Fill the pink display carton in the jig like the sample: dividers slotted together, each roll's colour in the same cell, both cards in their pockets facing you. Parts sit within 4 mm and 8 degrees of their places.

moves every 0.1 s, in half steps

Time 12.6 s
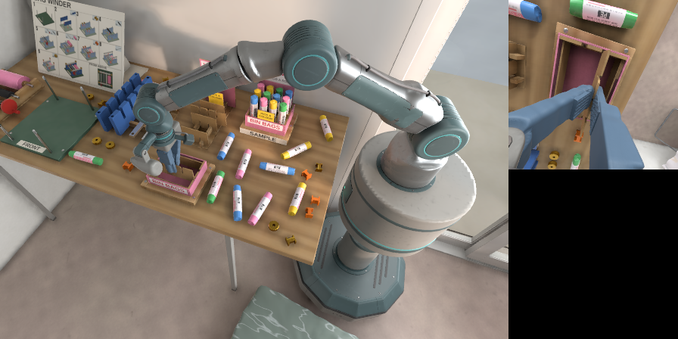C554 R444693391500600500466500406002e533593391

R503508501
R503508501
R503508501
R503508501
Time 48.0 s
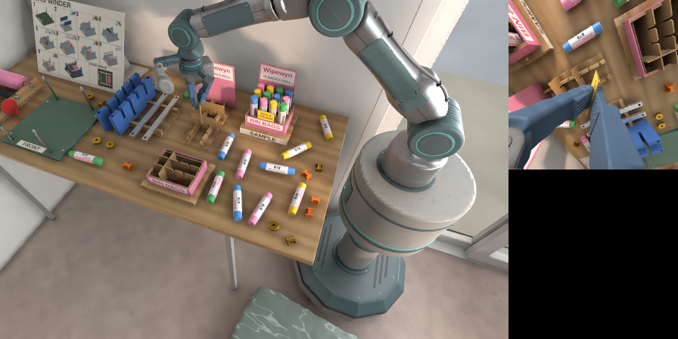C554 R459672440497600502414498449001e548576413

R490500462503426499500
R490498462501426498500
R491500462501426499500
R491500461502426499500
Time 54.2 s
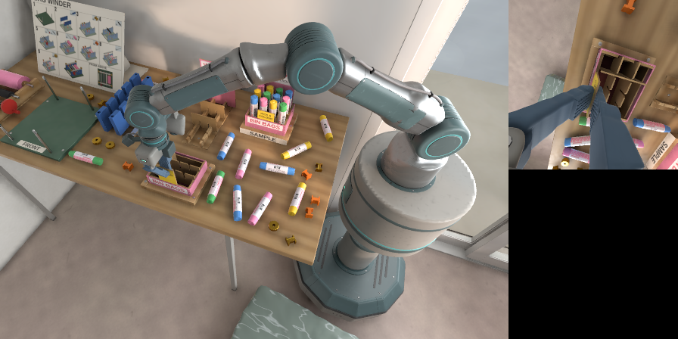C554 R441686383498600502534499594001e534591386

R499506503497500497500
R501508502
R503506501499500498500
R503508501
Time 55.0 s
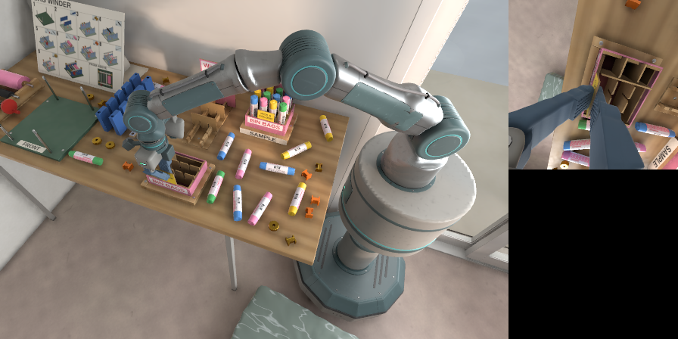C554 R441690383500600501534499594001e531595386

R503508501
R503508501
R504506501
R504508501
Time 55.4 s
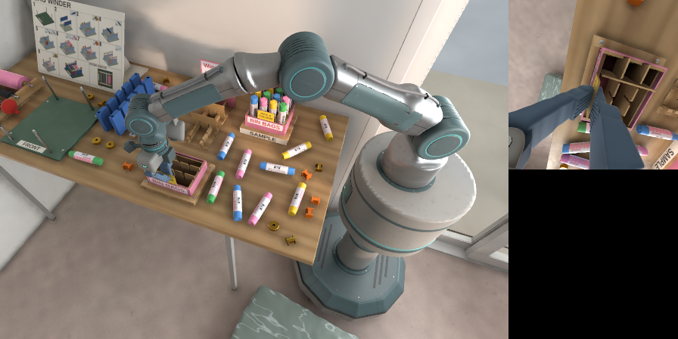C554 R441693383500600501534499594001e531596386

R503508501
R503506501
hold
hold
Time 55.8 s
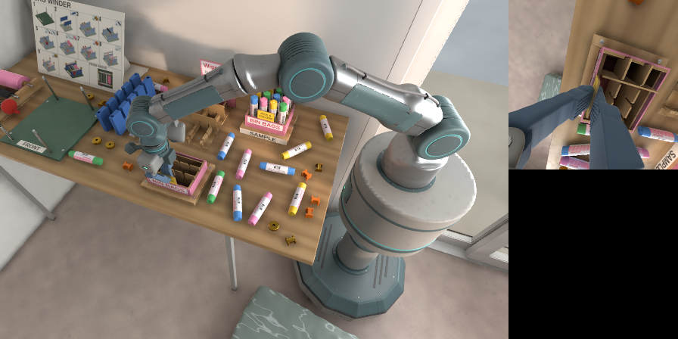C554 R441694383500600501534499594001e531597386

R503498501500500500510
R503498501500500500503
hold
hold
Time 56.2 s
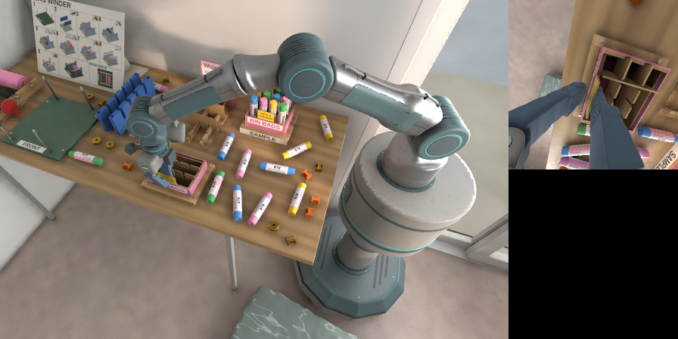C554 R441694383500600501534499594008e531597386

hold
hold
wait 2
R503488503
R503478503
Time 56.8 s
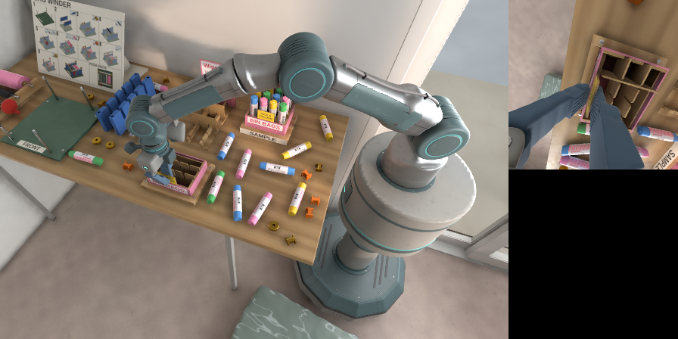C554 R441693383500600501534499594008e531596386

R503454503
R504436505500502500500
R504430511498510501500
R507440519498522501500
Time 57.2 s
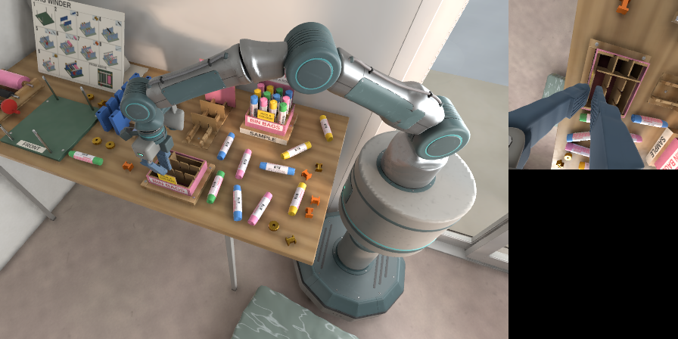C554 R441681385499600500539500592008e533592387

R507462529496536501500
R508484536496548502500
R508500544496554500500
R509504545494558502500
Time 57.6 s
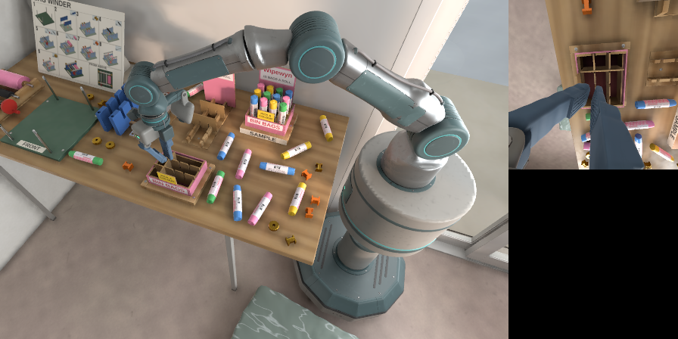C554 R442679393498600498569503573008e535588391

R509502545494558502500
R510500545496558502500
R509502544496556502500
R508506545496556502500
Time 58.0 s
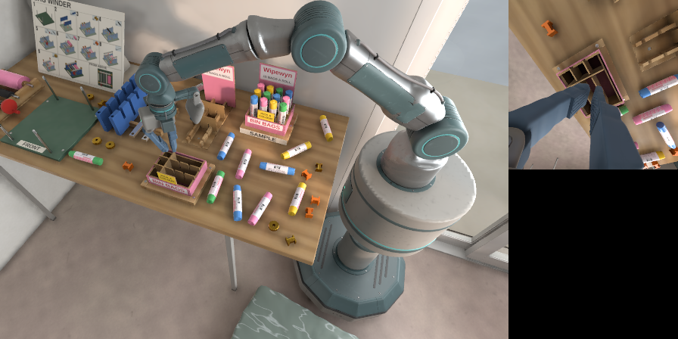C554 R444680402495600495592506538008e537586397

R508504544495558502500
R510502546495558502500
R508502545495558503500
R509502545496556502500
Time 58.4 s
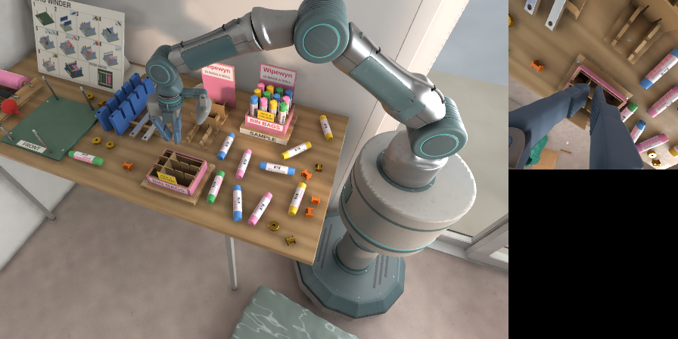C554 R445681411491599494600508495008e539584401

R508504544496556502500
R508504545494558501500
R509502545494558501500
R508502546496558501500
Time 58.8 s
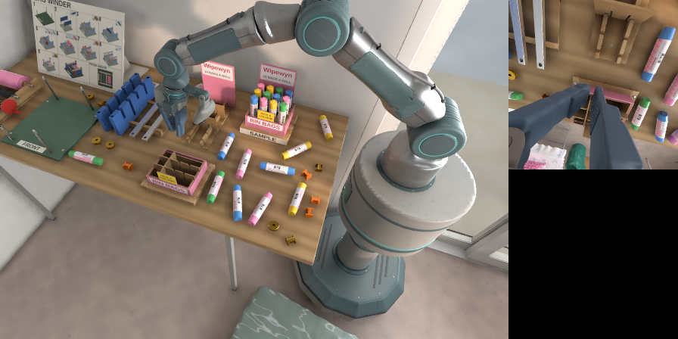C554 R446682421488599495588508454008e540583406

R509502544496556502500
R508504546495556503500
R509504546495558504500
R508502544496558501500
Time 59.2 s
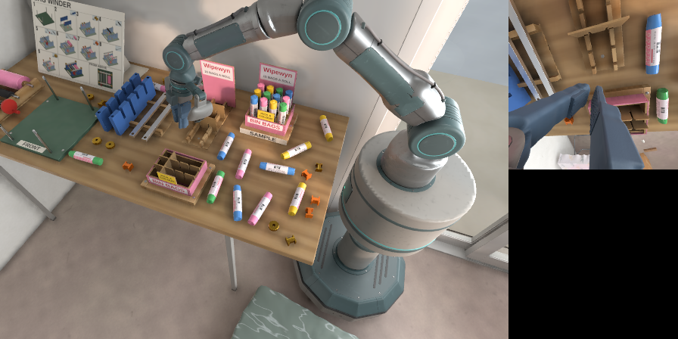C554 R448684430485599497561507421008e542582410

R508502545496558502500
R509504546496556502500
R509504546496556503500
R509502545495558502500
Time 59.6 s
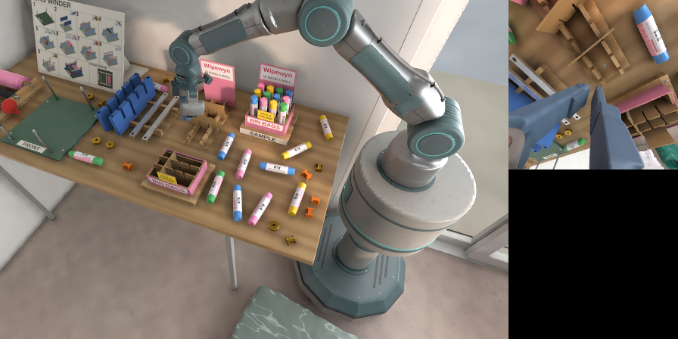C554 R449685440483599500524504403008e543582414

R507504544495558503500
R510502545496558501500
R509502543496554502500
R507502540496550502500
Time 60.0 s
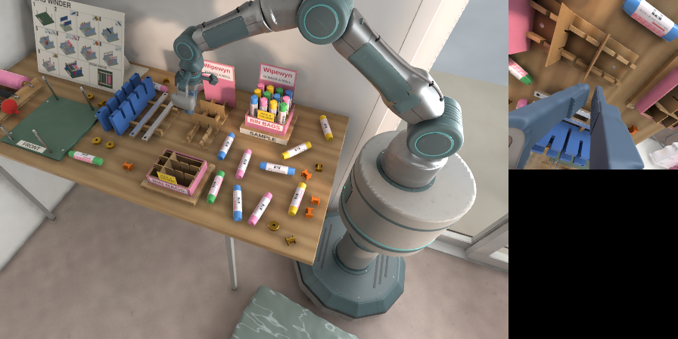C554 R450686450483598503483500402008e543583418

R506502529498538502500
R506500517498526500500
R504500507500512500500
hold
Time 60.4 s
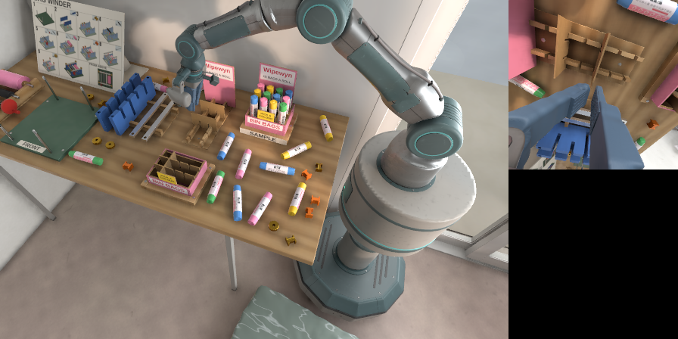C554 R451687453483598505467499406008e543584419

R502498499
R502496499500500500500
hold
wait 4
R503498497
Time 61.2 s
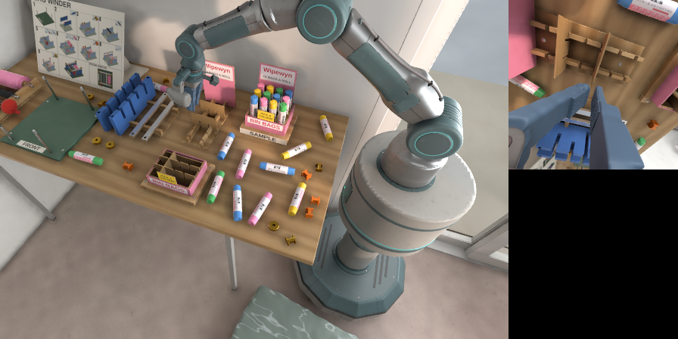C554 R451687453483598505467499406008e543584419

hold
hold
hold
R500506500
R500518500502500499500
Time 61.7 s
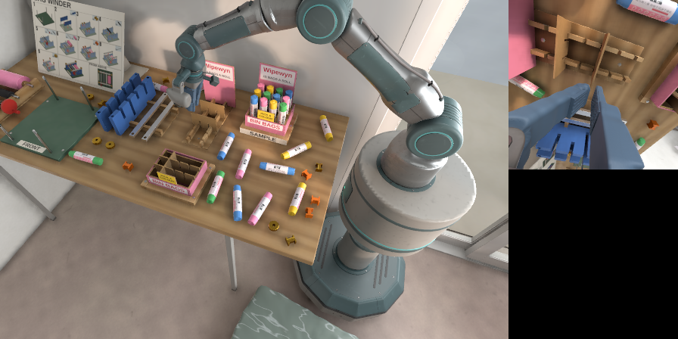C554 R451687453483598505467499406008e543584419

R500530500
R501534497
R502534499
R503530501
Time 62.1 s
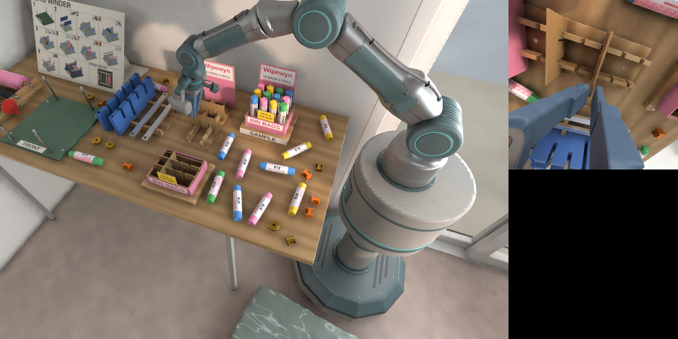C554 R451695453484599506467500406008e541588420

R503520501
R504510501
hold
hold
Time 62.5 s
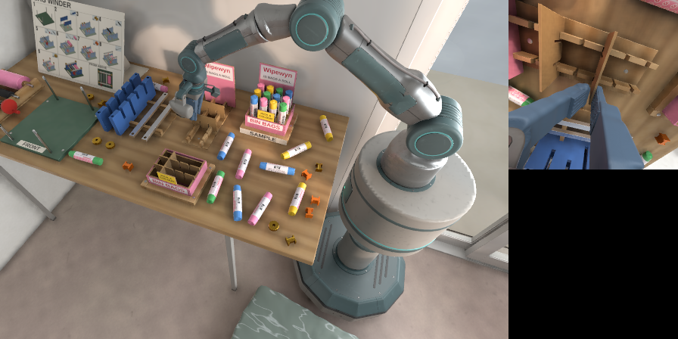C554 R451698454484598506467500406008e540589420

R500498500500500500492
hold
R502498499
hold
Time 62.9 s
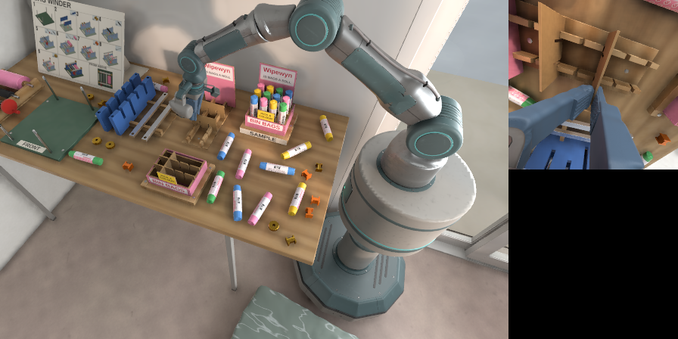C554 R451698454484599506467500406002e540589420

hold
hold
R502486499
R502474499
R501452497
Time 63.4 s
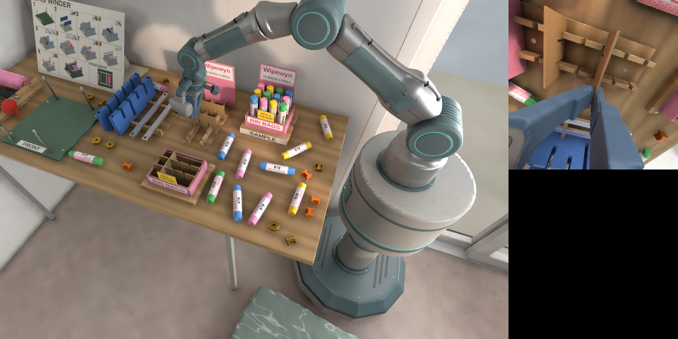C554 R451695454484598506467500406002e541588420

R501436497500502500500
R500430489500510500500
R503440478497520499500
R500458461495534498500
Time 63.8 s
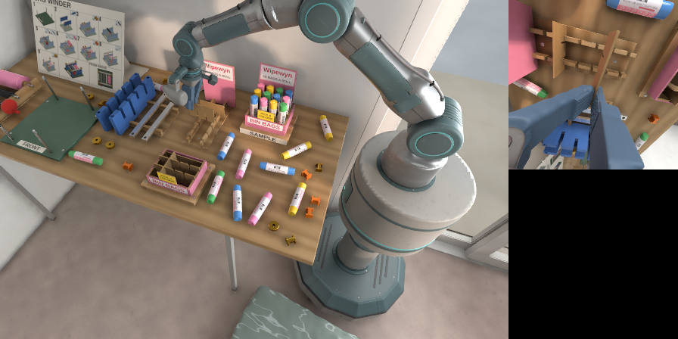C554 R451682450484599507457499410002e544583418

R498474451495544498500
R499486446496550497500
R500488442496550498500
R501490443495552497500
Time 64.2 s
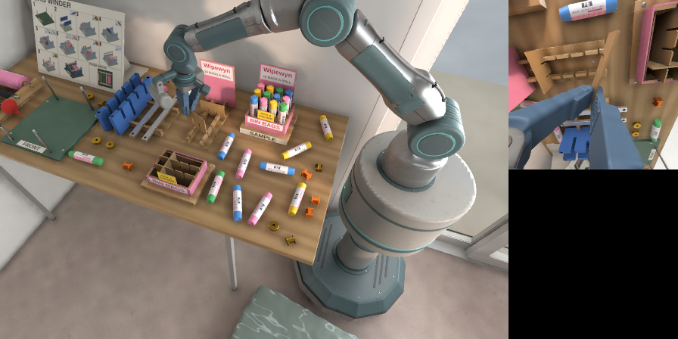C554 R450679439489599508428498431002e543581411

R501488443496552496500
R500490445497552497500
R500488444500554497500
R499488444501554498500
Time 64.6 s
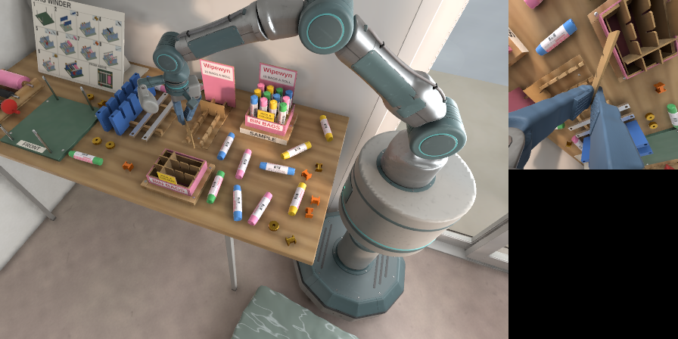C554 R450677427495599510407499465002e542581405

R499490443503554499500
R501490446503552499500
R502488445504552499500
R500488446506554499500
